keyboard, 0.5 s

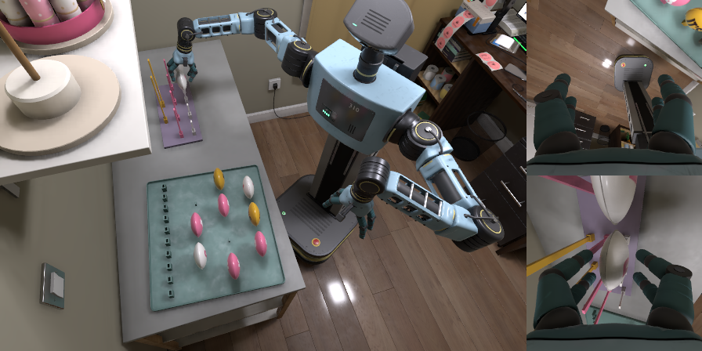R -323 985 1092, -25 97 -7, 93 26 27, 56, tips 19 -36 131, 19 36 131, -19 36 131, -19 -36 131. L 270 837 376, 0 100 0, -71 0 71, 112, tips 19 66 131, 19 -66 131, -19 -66 131, -19 66 131. Base. Camera 1157, 3 86 52, 100 -3 0

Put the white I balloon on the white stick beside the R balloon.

R> d37 r8 s75 i1 l1
